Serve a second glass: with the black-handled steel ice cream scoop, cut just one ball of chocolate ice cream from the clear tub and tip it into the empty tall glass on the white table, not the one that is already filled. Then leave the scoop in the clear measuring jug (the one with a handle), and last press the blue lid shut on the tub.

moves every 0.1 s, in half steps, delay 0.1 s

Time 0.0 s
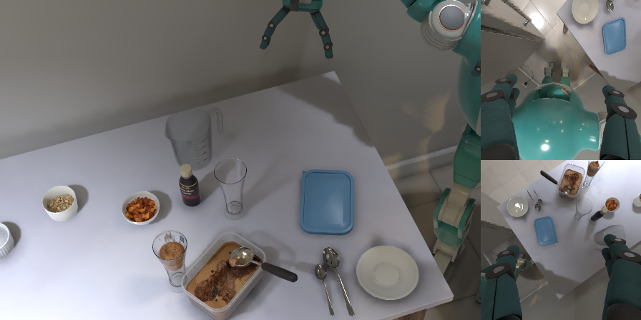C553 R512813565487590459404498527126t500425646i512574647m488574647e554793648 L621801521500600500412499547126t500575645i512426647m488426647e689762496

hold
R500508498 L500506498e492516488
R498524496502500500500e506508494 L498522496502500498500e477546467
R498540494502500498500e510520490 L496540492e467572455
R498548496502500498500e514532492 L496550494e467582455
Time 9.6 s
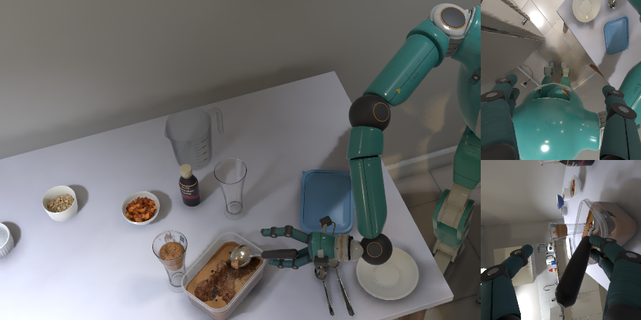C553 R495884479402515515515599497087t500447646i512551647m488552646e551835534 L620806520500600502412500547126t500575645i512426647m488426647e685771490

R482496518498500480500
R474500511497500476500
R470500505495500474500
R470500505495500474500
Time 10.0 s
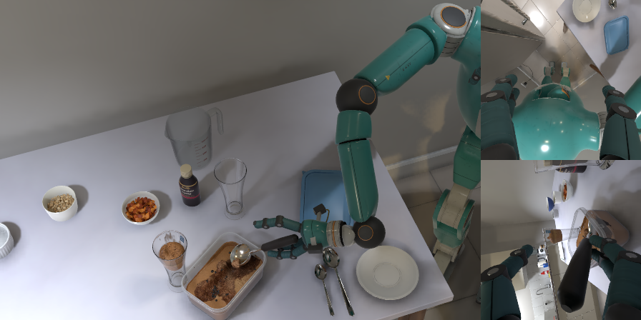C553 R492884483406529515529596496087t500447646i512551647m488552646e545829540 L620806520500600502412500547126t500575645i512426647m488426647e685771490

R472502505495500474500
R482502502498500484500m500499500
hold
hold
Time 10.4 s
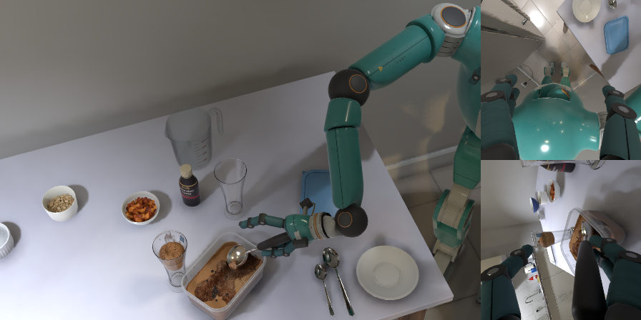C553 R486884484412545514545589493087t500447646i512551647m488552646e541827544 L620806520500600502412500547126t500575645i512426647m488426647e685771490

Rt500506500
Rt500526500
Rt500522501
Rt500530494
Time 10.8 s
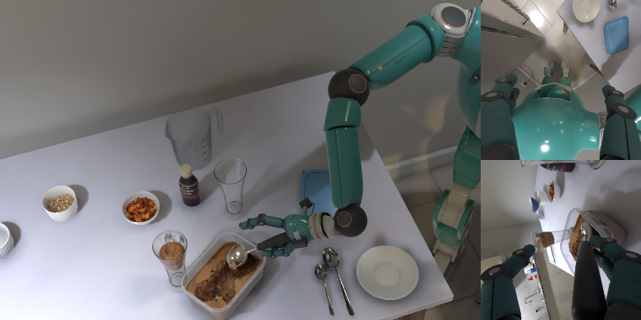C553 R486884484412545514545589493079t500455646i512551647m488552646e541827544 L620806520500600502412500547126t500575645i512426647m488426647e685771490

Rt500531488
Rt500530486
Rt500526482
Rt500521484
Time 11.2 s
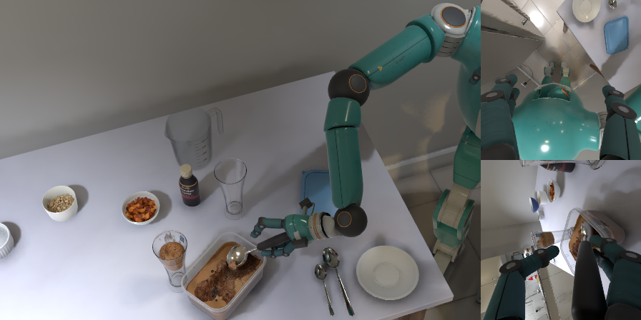C553 R486884484412545514545589493041t500493637i512551647m488552646e541827544 L620806520500600502412500547126t500575645i512426647m488426647e685771490

Rt500518486
Rt500515489
Rt500513490
Rt500513492
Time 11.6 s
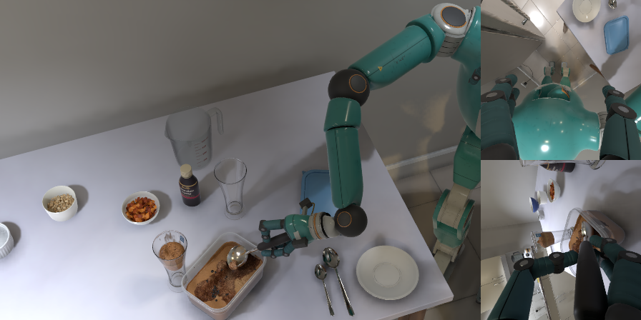C553 R486884484412545514545589493019t500516621i512552646m488552646e541827544 L620806520500600502412500547126t500575645i512426647m488426647e685771490

R498498500500500498500t500513486
R492484502500500490500t500514476m499496500
R484466504498500480500t500514478i500497500m499494501
R478456505497494476500t500512481i500494501m499489502
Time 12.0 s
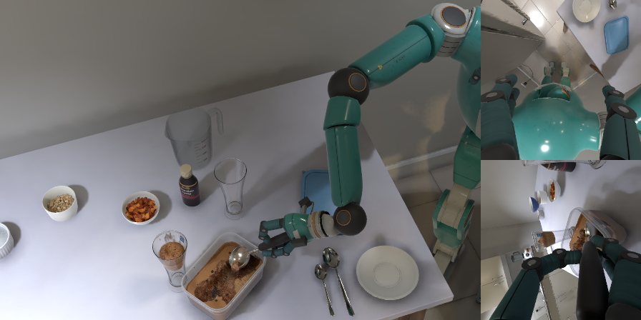C553 R486883484413547514547588493019t500521621i512555646m488557645e540826545 L620806520500600502412500547126t500575645i512426647m488426647e685771490

R478460505497486476500i501491501m499486502
R480476504499478478500
R482490504500472482500
R484498504502470484500
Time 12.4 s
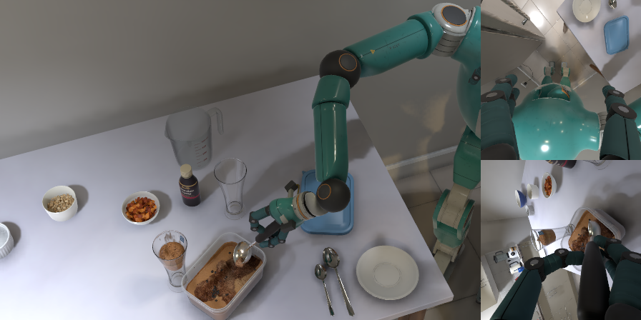C553 R481875485422562506562578497019t500522620i512557646m488560645e536819554 L620806520500600502412500547126t500575645i512426647m488426647e685771490

R484498502502470482500
R484498500502470482500
R484500498504470484500
R484500496504470484500e491496524
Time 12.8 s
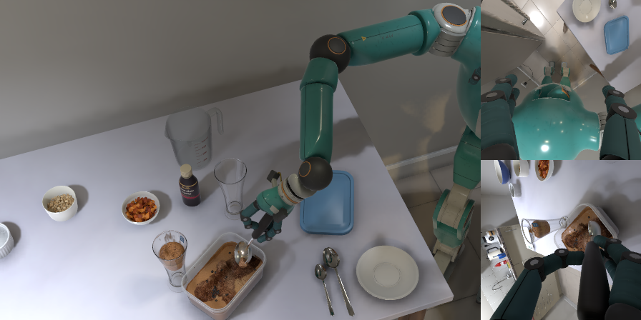C553 R478875485430571492570571511019t500522620i512557646m488560645e531817563 L620806520500600502412500547126t500575645i512426647m488426647e685771490

R484500496504470484500e492498518
R484500494506470484500e496500510
R486500490508468486500
R488504490508468486500
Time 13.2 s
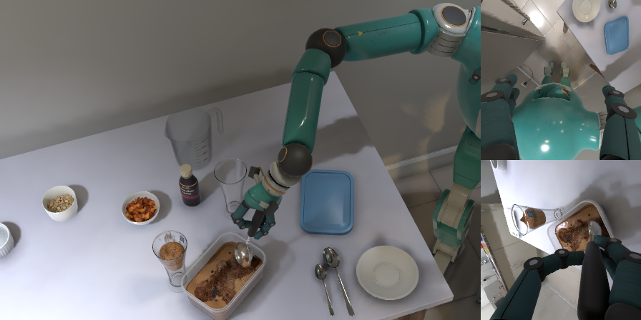C553 R474875484444580478574560531019t500523620i512558645m488560645e530817567 L620806520500600502412499547126t500575645i512426647m488426647e685771490

R488500488508470486500
R490502488508472488500
R492502488508474490500
R494502494506484494500
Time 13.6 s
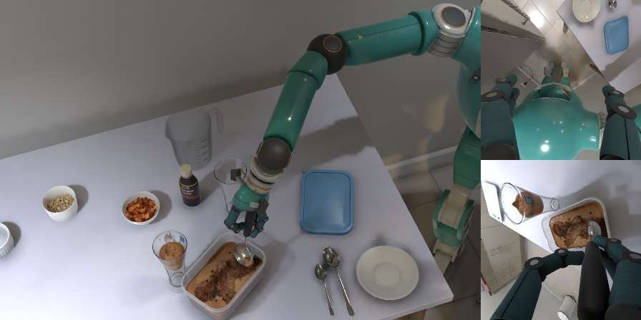C553 R472876481458587472570550551019t500522620i512557645m488560645e530819564 L620806520500600502412500547126t500575645i512426647m488426647e685771490

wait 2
R500500500500500500500
hold
R500502500
R496516496500500498500
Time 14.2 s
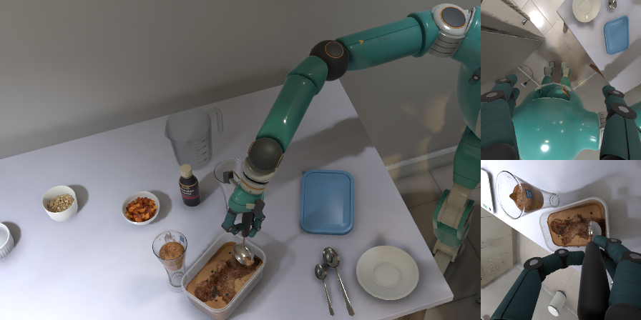C553 R472877480463588472568547557019t500523620i512558645m488560645e531821562 L620806520500600502412500547126t500575645i512426647m488426647e685771490

R492532490500500496500
R494538488502500494500
R494534490
R496534494
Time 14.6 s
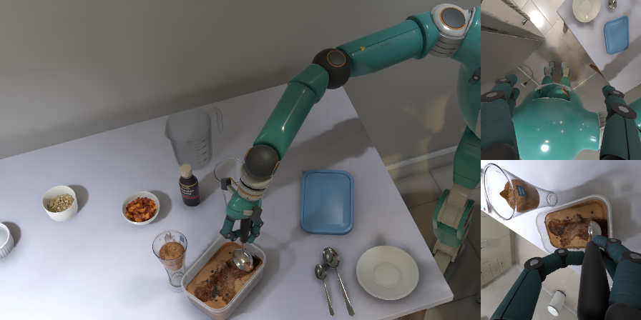C553 R470882479465589472569545557019t500522620i512557645m488559645e532825558 L620806520500600502412500547126t500575645i512426647m488426647e685771490

R496538496
R494542498
R494544498
R496538500
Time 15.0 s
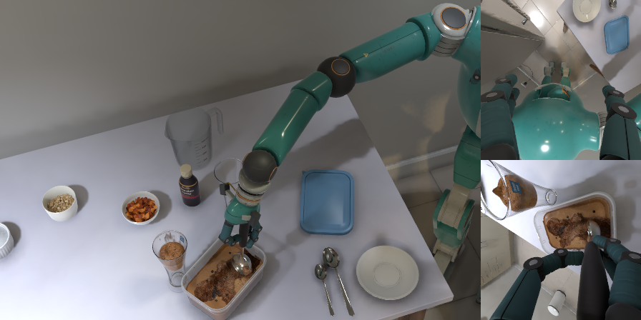C553 R470885478466590471569544557019t500521619i512556646m488558646e534828554 L621806521500600502412499547126t500575645i512426647m488426647e685771490

R498534502502500500500
Ri500495501m500490501
Ri500495500
hold
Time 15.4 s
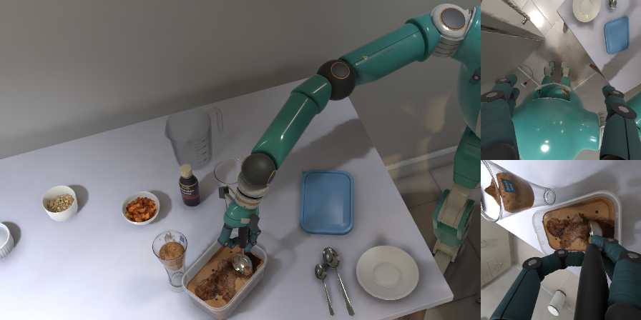C553 R469887478466589471569545556016t500522618i512554646m488555646e534829554 L620807520500600502412500547126t500575645i512426647m488426647e685771490

R506516508498500506500
R512510514492500514500
R518510520488500518500
R527508527485500522500
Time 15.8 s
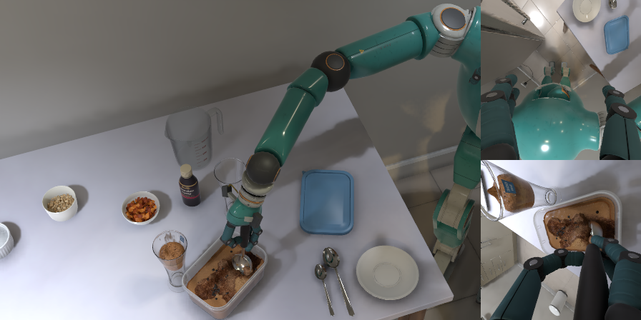C553 R470887478462587468567550555016t500522618i512554646m488555646e530826561 L620806520500600502412500547126t500575645i512426647m488426647e685771490

R535508533483500524500
R541512535481500522500
R543514535482500520500
R545514537486500518500
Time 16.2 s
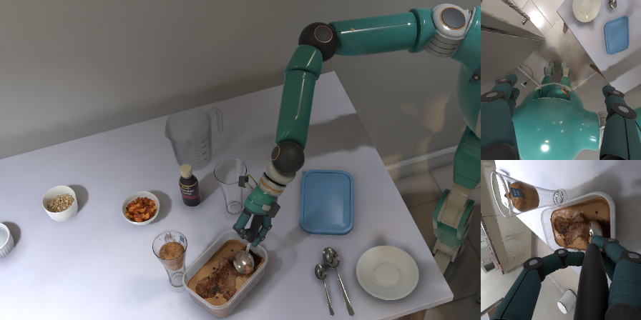C553 R476886484447573456556569546016t500522618i512554646m488555646e525821579 L620806520500600502412500547126t500575645i512426647m488426647e685771490

R545514537490500512500e495496544
R545512535496500506500e497490536
R545512535500500500500
R545510535504500496500
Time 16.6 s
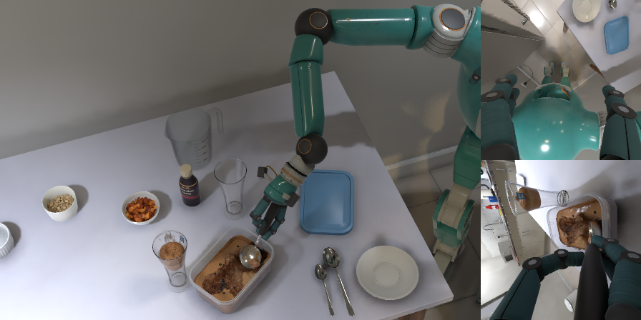C553 R485886491439561449547579539016t500522618i512554646m488555646e524820589 L620806520500600502412500547126t500575645i512426647m488426647e685771490

R543510535506500494500
R541510533506500492500
R535510529506500492500
R522510517
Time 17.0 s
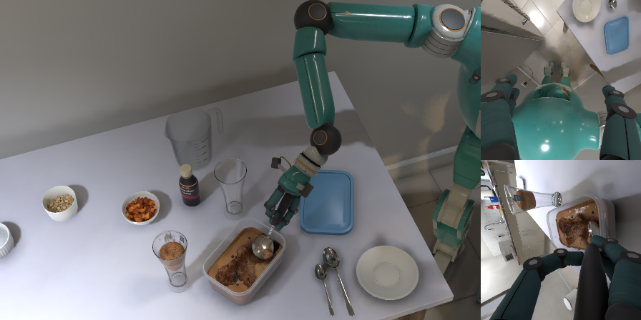C553 R493886497439561450548579539016t500521619i512553646m488554647e524819595 L620806520500600502412500547126t500575645i512426647m488426647e685771490

R510512508
hold
hold
R492512496514500486500
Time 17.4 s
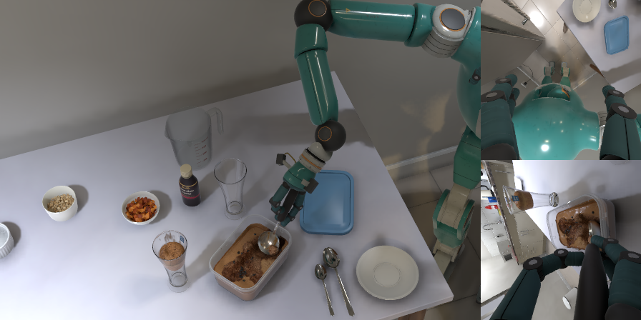C553 R495885499440562450548578539015t500521618i512553646m488554646e524818597 L620806520500600502412500547126t500575645i512426647m488426647e685771490

R480510486521500476500
R472510481523500469500
R470512481525502467500
R468514481525504467500
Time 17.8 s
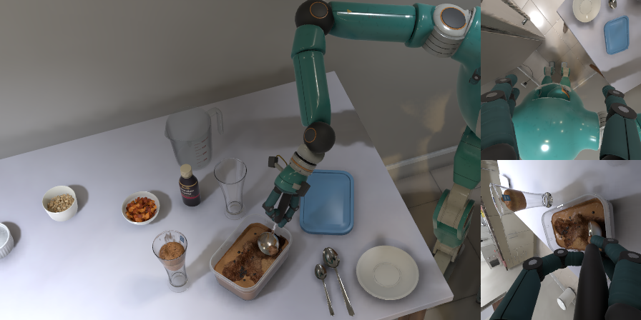C553 R491886496448574457557567547016t500521619i512553646m488554646e524817592 L620806520500600502412500547126t500575645i512426647m488426647e685771490

R468516481523508467500e508500430
R468518485519514470500
R470522487517518472500
R472526493517522474500
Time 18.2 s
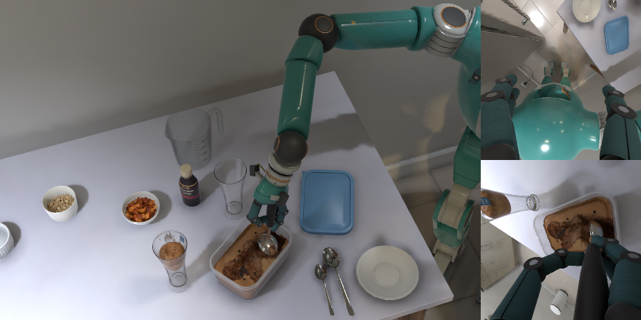C553 R484887491465589472573545551015t500522618i512554646m488555646e526817578 L620806520500600502412500547126t500575645i512426647m488426647e685771490

R476528497513526478500
R482526504508530486500
R490524512504534492500
R494524518502536494500
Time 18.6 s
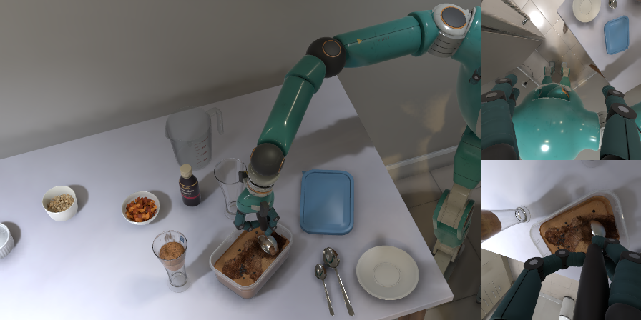C553 R479889490475596484587529540014t500523617i512555646m488555646e530822565 L620806520500600502412500547126t500575645i512426647m488426647e685771490

R496524520500538496500
R496522520498538498500
R498522520498538500500
R498522518500538500500
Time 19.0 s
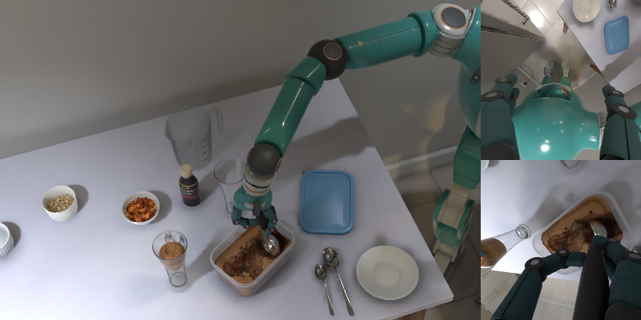C553 R478890494476597490596525515015t500523617i512556645m488555646e530823564 L621806520500600502412500547126t500575645i512426647m488426647e685771490

R500522518500538500500
R500522516500536500500
R500520516500530500500
R502518510500518502500
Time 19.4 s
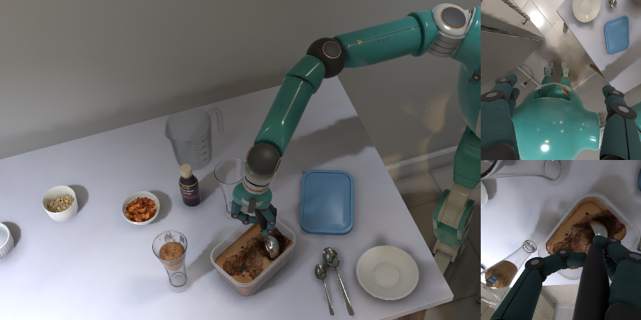C553 R478891498476597494597523489015t500524617i512557645m488556646e529822565 L620806520500600502412500547126t500575645i512426647m488426647e685771490

R502514506502508502500
R502514502i500491501
hold
Rm500489501
